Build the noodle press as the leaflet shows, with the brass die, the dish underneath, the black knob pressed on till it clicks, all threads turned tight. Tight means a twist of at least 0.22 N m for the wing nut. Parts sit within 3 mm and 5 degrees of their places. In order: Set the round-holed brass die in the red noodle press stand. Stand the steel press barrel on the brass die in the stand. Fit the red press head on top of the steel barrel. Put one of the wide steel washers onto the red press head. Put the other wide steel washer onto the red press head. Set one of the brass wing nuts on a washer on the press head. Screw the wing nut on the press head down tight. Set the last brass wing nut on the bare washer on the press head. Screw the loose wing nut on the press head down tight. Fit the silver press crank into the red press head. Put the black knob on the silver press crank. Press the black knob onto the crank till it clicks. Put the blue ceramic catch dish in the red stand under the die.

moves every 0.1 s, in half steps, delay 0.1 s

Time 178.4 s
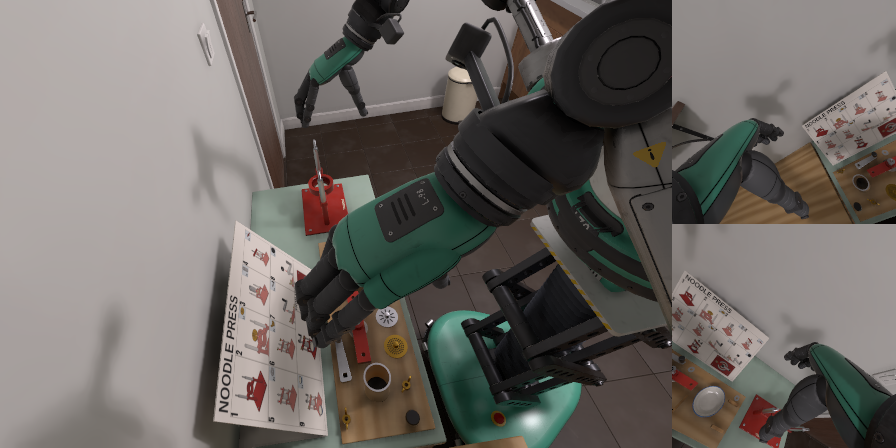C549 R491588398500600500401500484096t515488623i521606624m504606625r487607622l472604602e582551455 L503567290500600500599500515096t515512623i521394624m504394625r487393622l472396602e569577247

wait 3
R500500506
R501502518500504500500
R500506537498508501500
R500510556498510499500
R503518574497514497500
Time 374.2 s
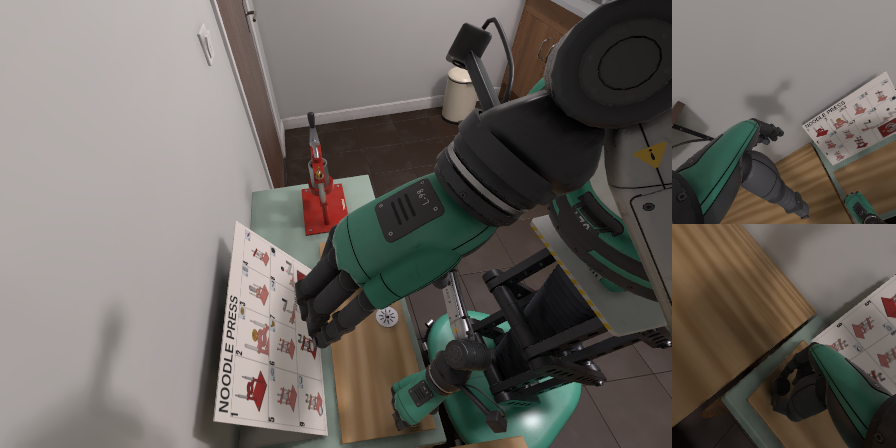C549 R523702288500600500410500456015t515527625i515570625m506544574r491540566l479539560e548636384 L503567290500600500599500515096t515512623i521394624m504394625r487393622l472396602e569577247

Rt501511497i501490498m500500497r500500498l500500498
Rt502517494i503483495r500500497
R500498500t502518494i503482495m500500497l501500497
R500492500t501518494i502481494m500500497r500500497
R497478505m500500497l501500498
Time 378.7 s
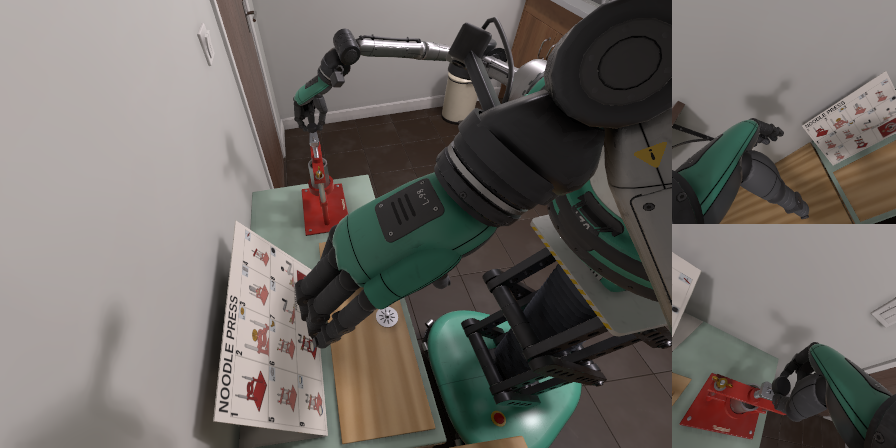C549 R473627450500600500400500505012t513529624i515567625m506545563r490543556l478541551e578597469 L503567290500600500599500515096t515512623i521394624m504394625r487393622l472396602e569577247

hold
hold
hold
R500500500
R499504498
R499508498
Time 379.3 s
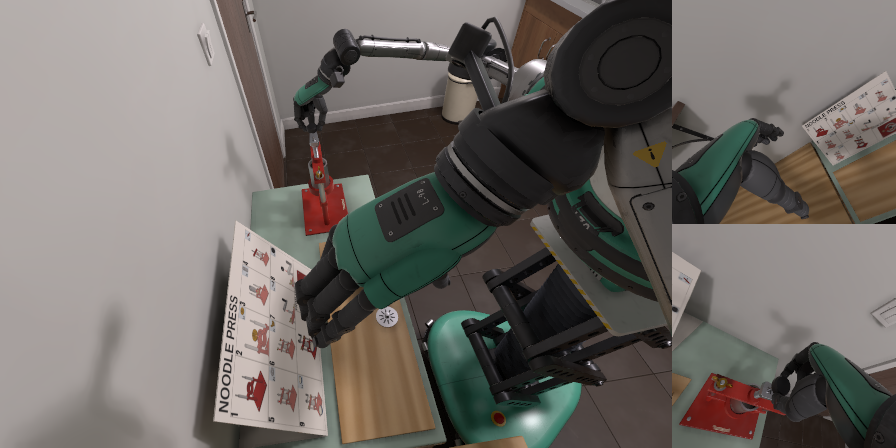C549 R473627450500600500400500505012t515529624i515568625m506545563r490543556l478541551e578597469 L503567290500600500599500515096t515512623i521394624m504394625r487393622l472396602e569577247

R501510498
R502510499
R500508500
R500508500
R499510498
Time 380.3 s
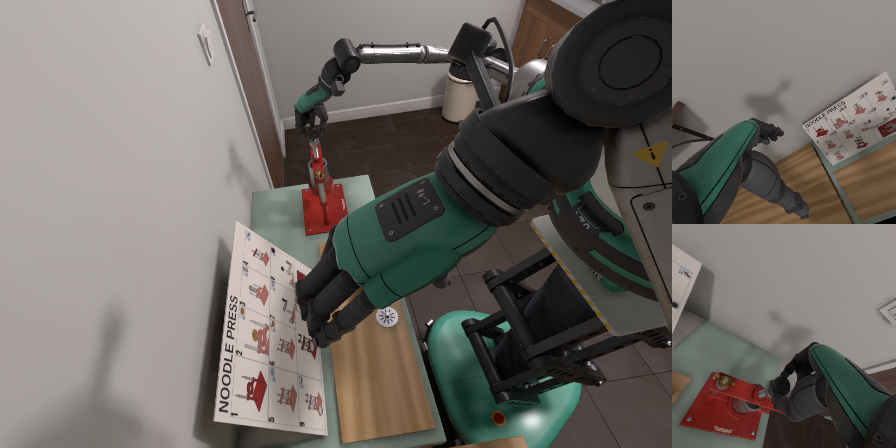C549 R473632450500600500400500505012t515529624i515568625m506545563r490543556l478541551e578597469 L503567290500600500599500515096t515512623i521394624m504394625r487393622l472396602e569577247

R500510500
R500510500
R502508499
R501508498
hold
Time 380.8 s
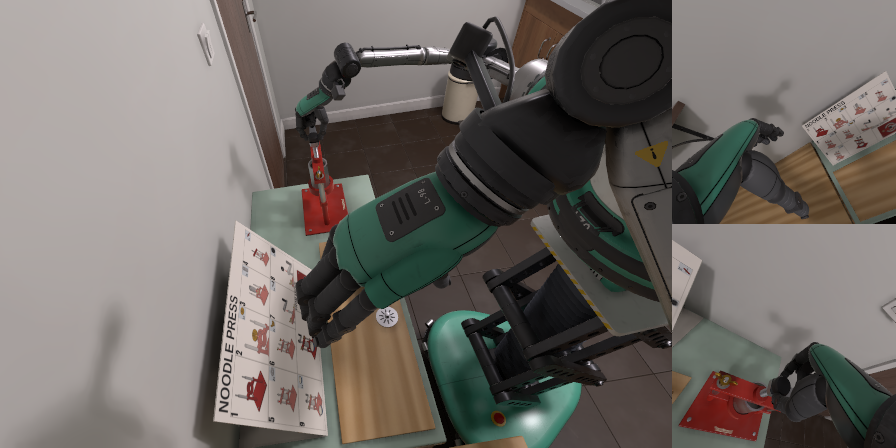C549 R473634450500600500400500505012t515529624i515567625m506545563r490543556l478541551e579597469 L503567290500600500599500515096t515512623i521394624m504394625r487393622l472396602e569577247

R500500500
hold
hold
hold
hold
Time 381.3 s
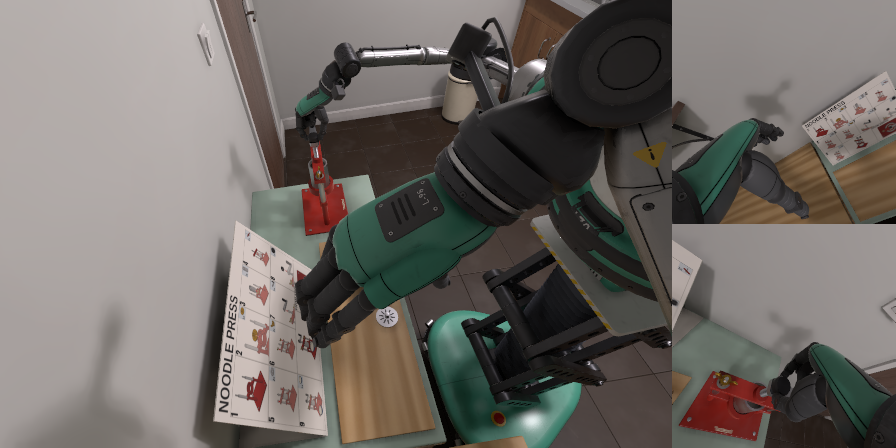C549 R473634450500600500400500505012t515529624i515567625m506545563r490543556l478541551e579597469 L503567290500600500599500515096t515512623i521394624m504394625r487393622l472396602e569577247

hold
Rt501512497i502488497
Rt500503499i500497499
Rt500499500i500501500
Rt500499500i500501500
Rt500498500i500501500
Rt500498500i500502500
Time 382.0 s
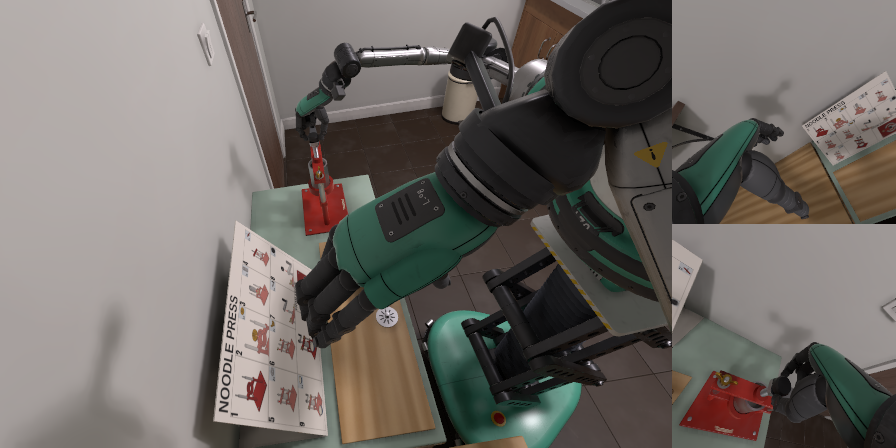C549 R473634450500600500400500505015t515527624i515570625m506545563r490543556l478541551e579597469 L503567290500600500599500515096t515512623i521394624m504394625r487393622l472396602e569577247

Rt500492500i500506500m500499503r500499502l500499501
Ri500505500m500499506r500497503l501498505
Ri500502500m500500506r500499505l500499504
Rm500500506r500499503l500499503
R500498500m500500505r500500502l500500503
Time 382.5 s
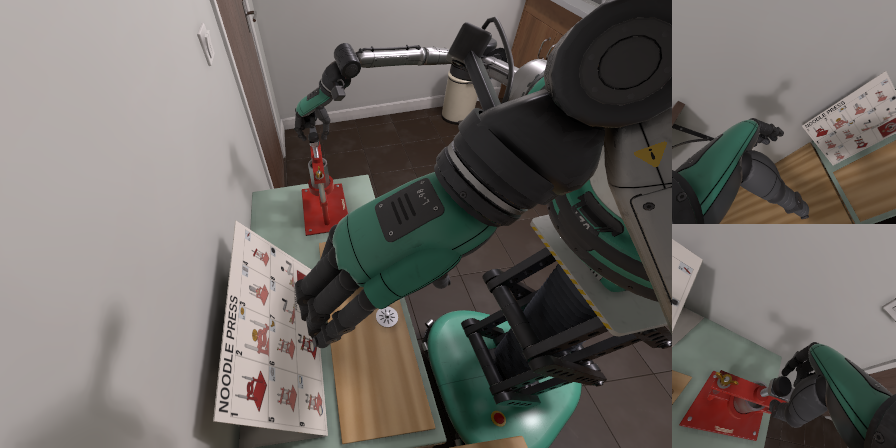C549 R473634450500600500400500505025t514519624i515575625m506544569r490541560l478540555e579597469 L503567290500600500599500515096t515512623i521394624m504394625r487393622l472396602e569577247

R500494500m500500504r500500502
R500486500r500500502l500500503
R502478499r500500502
R504474499r500500502
R512474499r500500502l501500501
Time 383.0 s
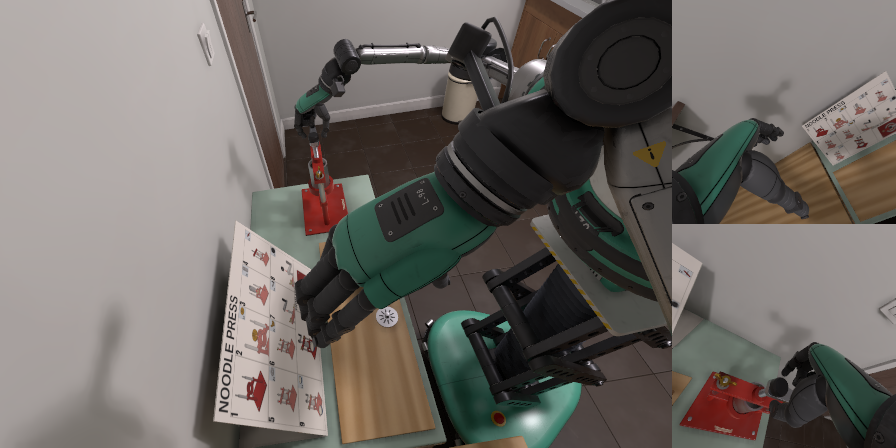C549 R473631450500600500400500505025t514519624i515575625m507544574r490541563l478539559e579597469 L503567290500600500599500515096t515512623i521394624m504394625r487393622l472396602e569577247

R521480501
R529490501r500500502
R530500502r500499501
R521502501
R510502499
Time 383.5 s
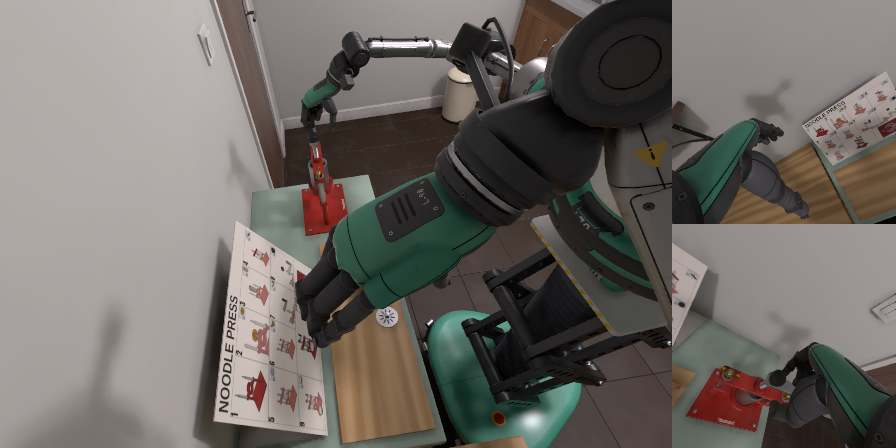C549 R479629450500600500400500505025t514519624i515575625m507544574r491540566l479539559e583595471 L503567290500600500599500515096t515512623i521394624m504394625r487393622l472396602e569577247

hold
hold
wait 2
R500500500
R500506500
R500510500
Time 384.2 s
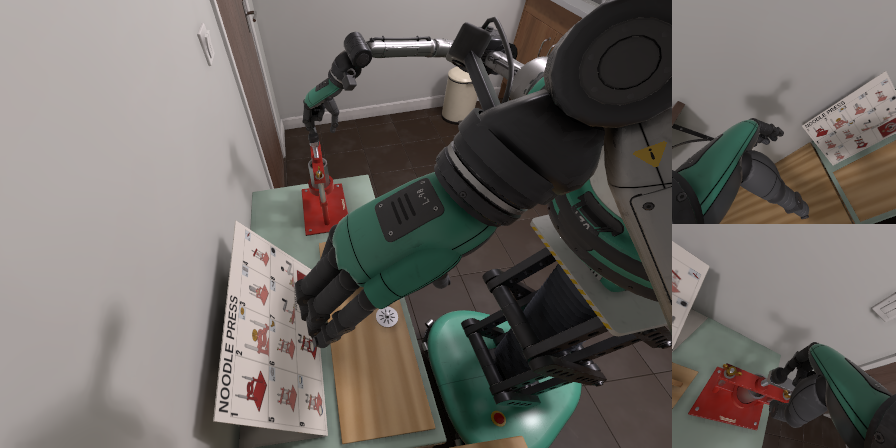C549 R479629450500600500400500505025t514519624i515575625m507544574r490540566l479539559e584595471 L503567290500600500599500515096t515512623i521394624m504394625r487393622l472396602e569577247

R500512500
R501514502
R501518502
R501522502
R501528502
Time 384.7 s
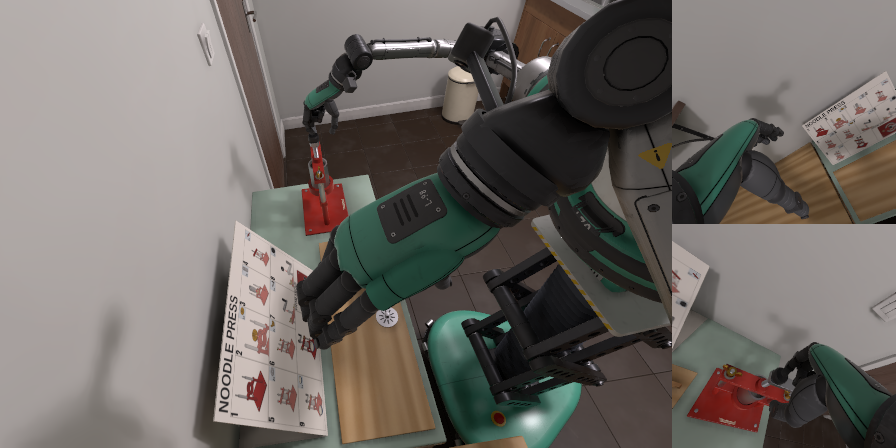C549 R479630449498600500400498505025t514519624i515574625m507544574r490540566l479539559e585595471 L504567290500600500599500515096t515512623i521394624m504394625r487393622l472396602e569577247

R501532502i500501501
R501536504
R501536502
R497504503499500498500
hold
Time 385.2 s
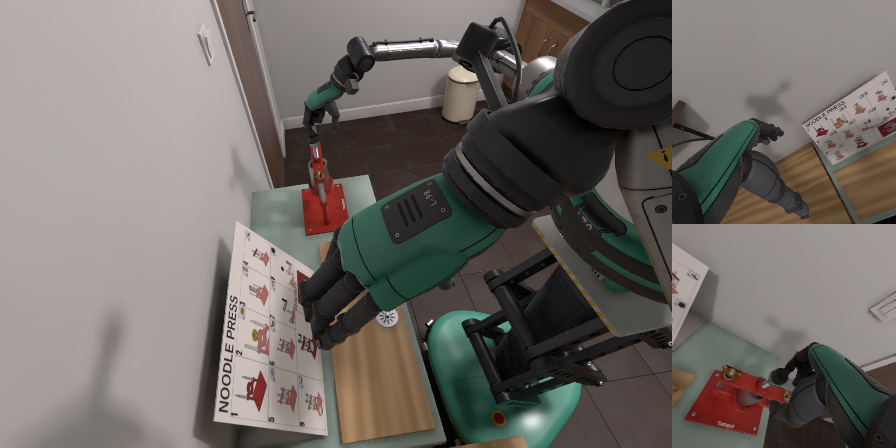C549 R479630449496600500400496505025t514519624i515574625m507544574r490540566l479539559e586595472 L504567290500600500599500515096t515512623i521394624m504394625r487393622l472396602e569577247

R495504503i501501501
R498504501
hold
hold
R500494500i500502500
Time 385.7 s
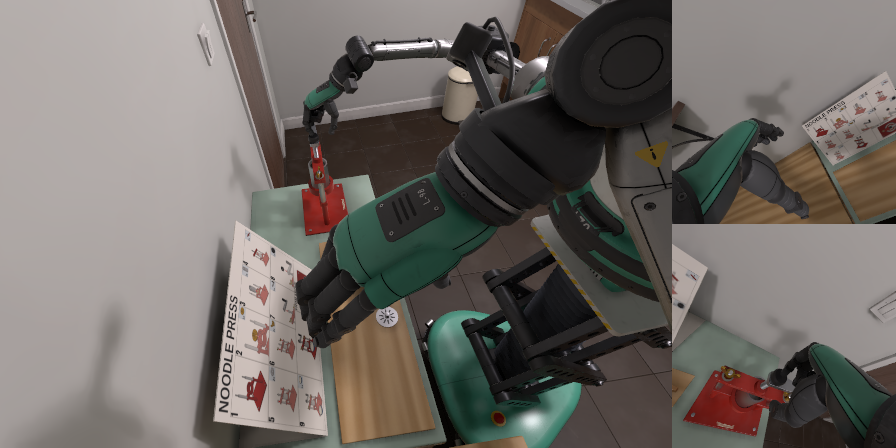C549 R479630450496600500400496505025t514519624i515573626m507544574r490540566l479539559e586595472 L503567290500600500599500515096t515512623i521394624m504394625r487393622l472396602e569577247

R500484500
R498482501i499501500
hold
Ri500499499
hold
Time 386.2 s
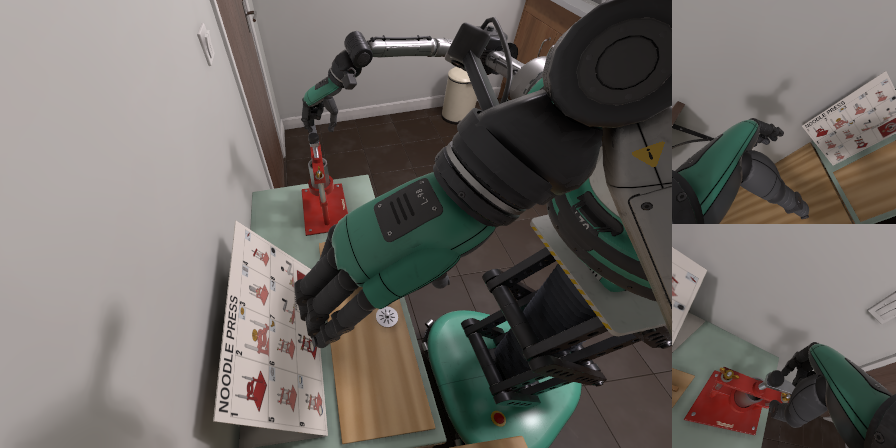C549 R478628450497600500400497505026t514519624i515575626m507544574r490540566l479539559e585595472 L503567290500600500599500515096t515512623i521394624m504394625r487393622l472396602e569577247

Ri500499500
hold
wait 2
R502496499501500498500
R500494500501500496500
hold
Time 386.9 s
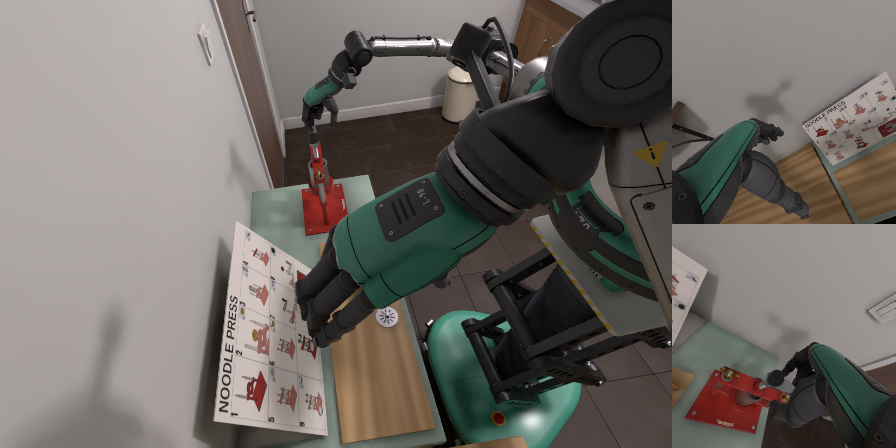C549 R479627450498600500400498505025t514519624i515574626m507544574r490540566l479539559e585595471 L503567290500600500599500515096t515512623i521394624m504394625r487393622l472396602e569577247

R500496500499500496500
hold
hold
R500500500
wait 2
Rt500497501i501505501m499500505
Rt500488502i501513501m499503521
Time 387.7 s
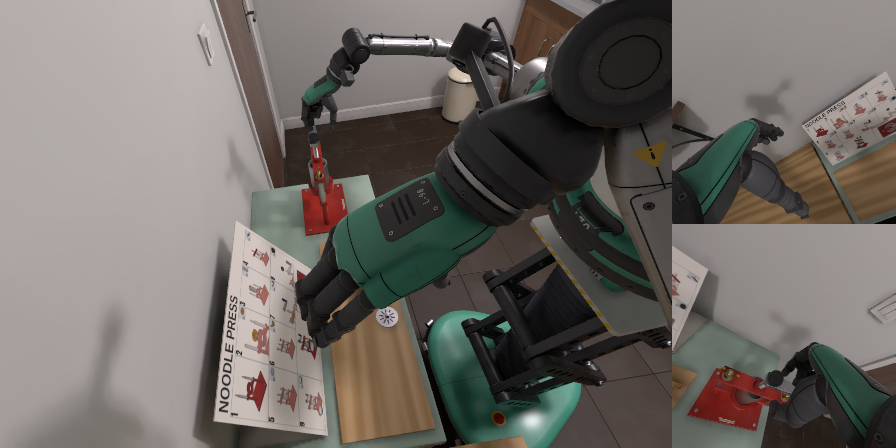C549 R478627450500600500400500505025t514519624i515574626m507544574r490540566l479539559e583595471 L503567290500600500599500515096t515512623i521394624m504394625r487393622l472396602e569577247

Rt501477500i503521500m498524542
Rt501475498i506522499m500549544
Rt501481497i506515498m501556525
Ri505509498m502534506
Rt500497499m501517499
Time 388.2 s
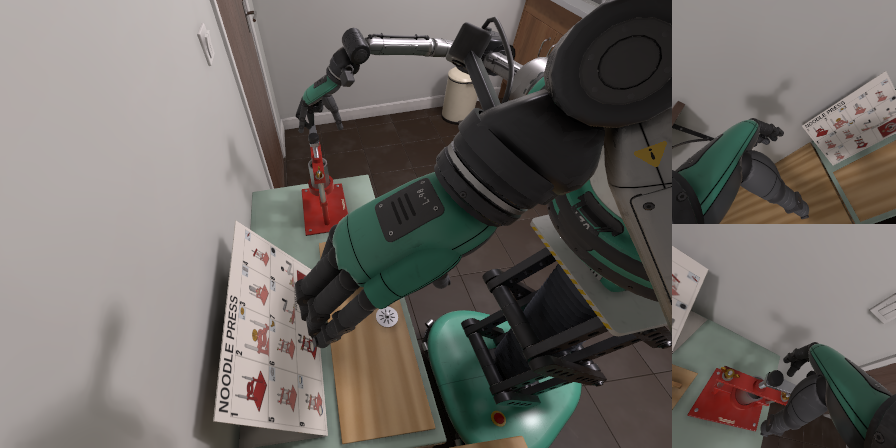C549 R478627450500600500400500505090t515491624i521602625m505589626r490540566l479539559e583595471 L503567290500600500599500515096t515512623i521394624m504394625r487393622l472396602e569577247

hold
hold
R507498488501500502500t500506501i500498500m500497500
R513498472501498504500t500512502i500492501m500491501
R524506450503498510500t500516501i500489500m500487500
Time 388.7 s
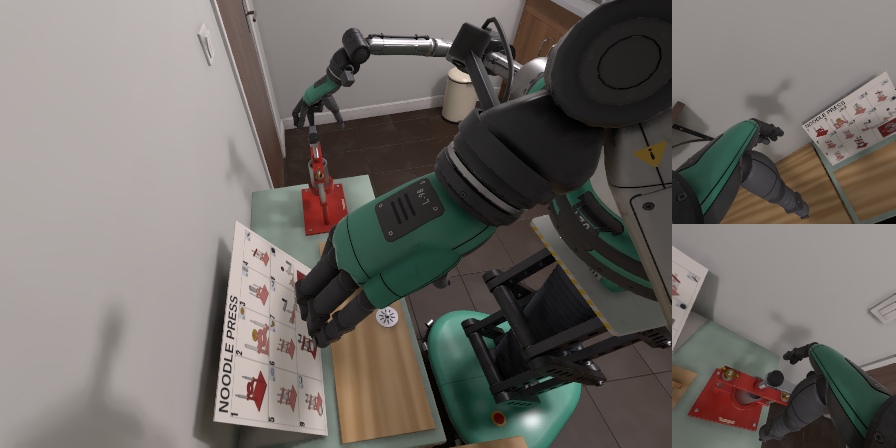C549 R479627449500600500400500505096t515490623i523604625m506605625r490540566l479539559e583595471 L503567290500600500599500515096t515512623i521394624m504394625r487393622l472396602e569577247

R531518432502496514500t499513500m500488500
R539536419500494516500t499511500i501496498m500488500
R541550414499494519500t500511500i501494499m500488500
R541560414499494521500t500514500i500488500m500488500
R540562417499492521500t500512500i500488500m500488500
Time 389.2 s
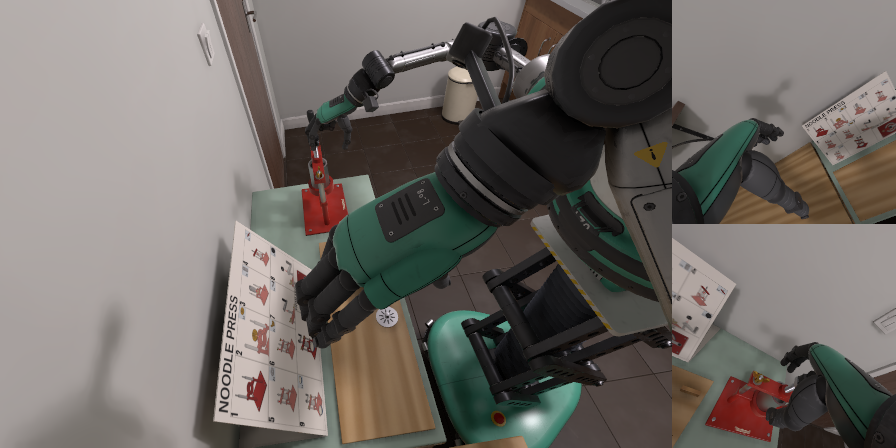C549 R486633432488599501401488501062t515511625i524590625m506585625r490540566l479539559e591592473 L503567290500600500599500515096t515512623i521394624m504394625r487393622l472396602e569577247

R539566419499492521500t500509500i500488500m500488500
R539570419497492521500t500508500i500488500m500489500 L500500500
R537570420497492521500t500502500i500489500m500495500
R536570424497494521500t500503500i500495500m500497500
R534574427497494521500t500501500i499500500
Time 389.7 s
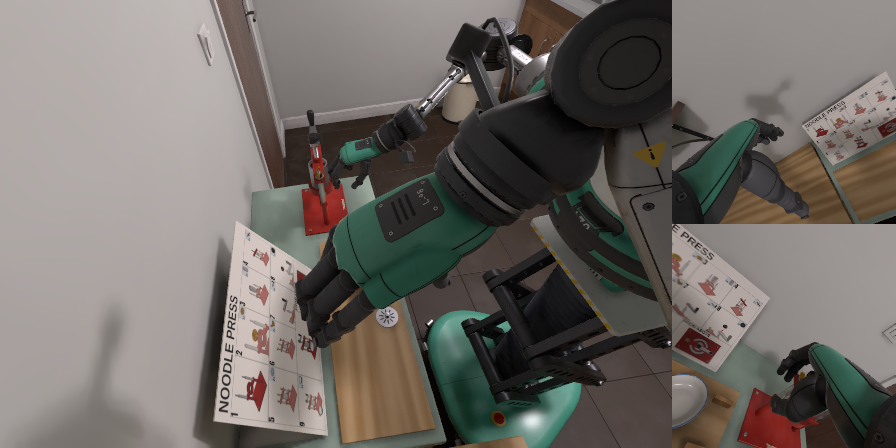C549 R495650412470595499405470495029t515525625i524570625m506568625r490540566l479539559e592593473 L503567290500600500599500515096t515512623i521394624m504394625r487393622l472396602e569577247

R534578427498494523500t501508498i499498499m500496499r500500499l500500499
R533580429498492523500t500503500i500498500m500499500r499500500l500499500
R532580434497492521500t501507498i500495499m500497499r500501499l500500499
R528586441497494521500t500498500i501501500m500501500r500500501l500500501e457572472
R525588446499494519500t500496501i500501501
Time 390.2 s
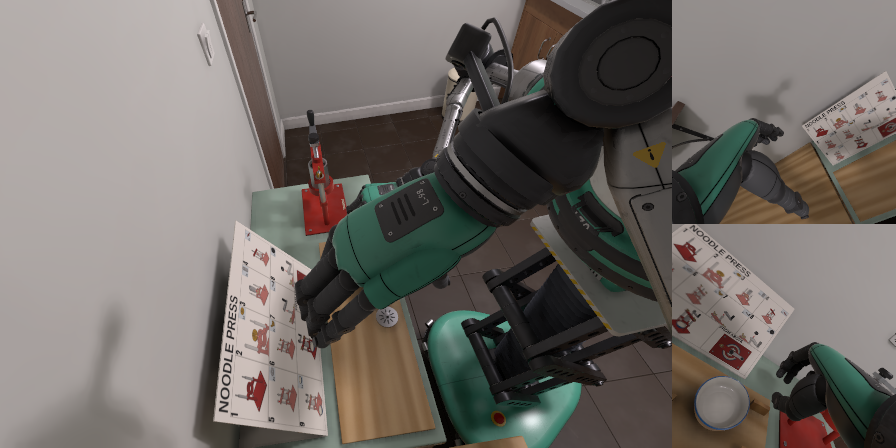C549 R503669394453588495412453490020t515531624i523566625m506565625r490540565l479539559e583606470 L503567290500600500599500515096t515512623i521394624m504394625r487393622l472396602e569577247

R518582458498494517500i500501501m500502501
R514572474499496511500
R507548488
R505526495
R499510498
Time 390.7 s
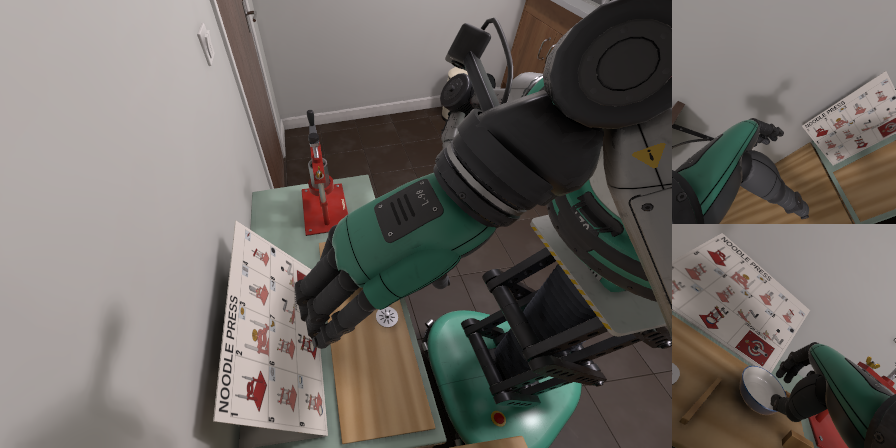C549 R507688384443582492419443488025t515527625i523566626m506566625r490540566l479539560e576621463 L503567290500600500599500515096t515512623i521394624m504394625r487393622l472396602e569577247

R500502500
hold
R500498500
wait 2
R502506499
R504514499
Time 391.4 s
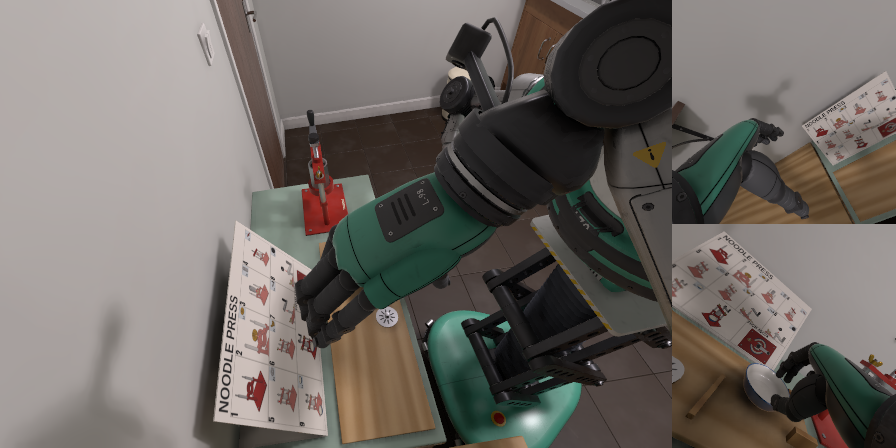C549 R507689384443582492419443488025t515527625i523566626m506567625r490540566l479539560e576622463 L503567290500600500599500515096t515512623i521394624m504394625r487393622l472396602e569577247

R506528500
R506538500
R504540501
R502532499
R500520500
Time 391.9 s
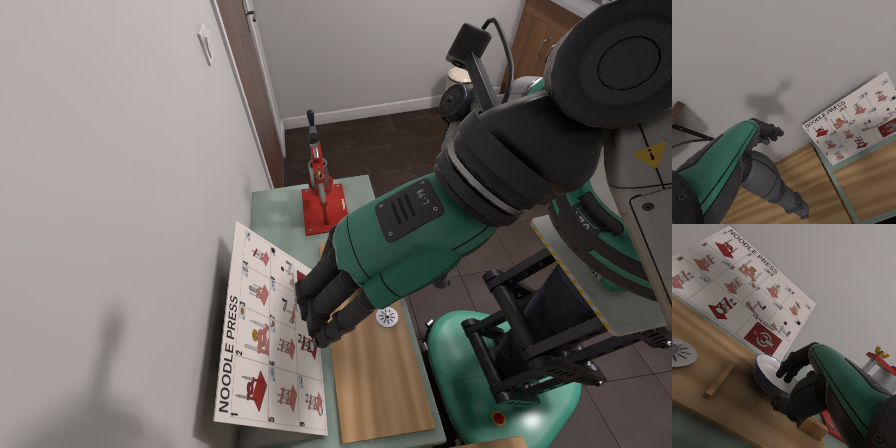C549 R508697384443582492419443488025t515527625i523566626m506567625r490540566l479539560e576626461 L503567290500600500599500515096t515512623i521394624m504394625r487393622l472396602e569577247

R502512499
hold
hold
hold
Rt500507500i500494500m500495500
hold
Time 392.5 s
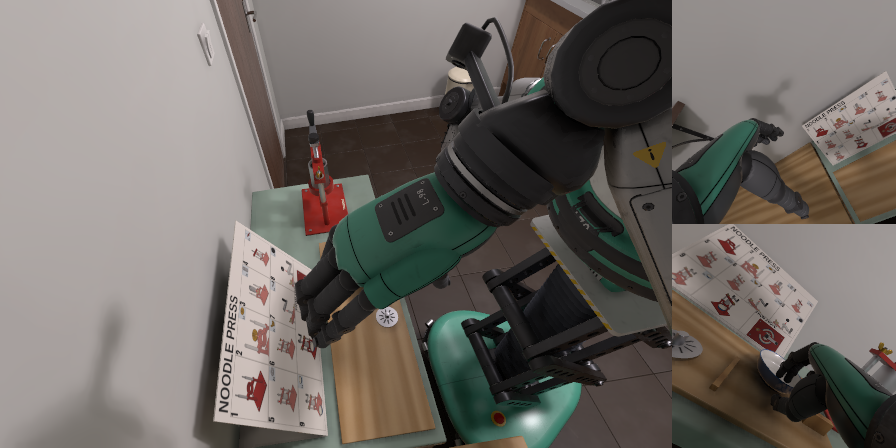C549 R509699384443582492419443488024t515527625i523566626m506566626r490540566l479539560e576627460 L503567290500600500599500515096t515512623i521394624m504394625r487393622l472396602e569577247

Rt500506500i500494500m500494500
Rt500506500i500494500m500494500
Rt500505500i500494500m500494500
Rt500506500i500493500m500494500
Rt500506499i500499499m500494499
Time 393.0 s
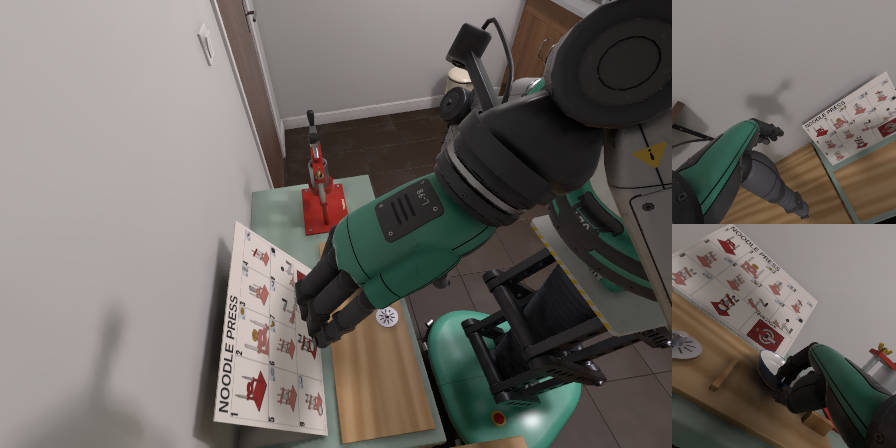C549 R508699384443582492419443488004t515537625i524556626m506557626r490540566l479539560e576627460 L503567290500600500599500515096t515512623i521394624m504394625r487393622l472396602e569577247

R500500500t500502499i500497499m500499499
R500498500t500508497i499494498m500497498r500500499l500500499
R500492500t501515494i498490497m500493496r500500497l501500497
R501480504t502519492i497489495m499490495
R501466512r500500497l501501497
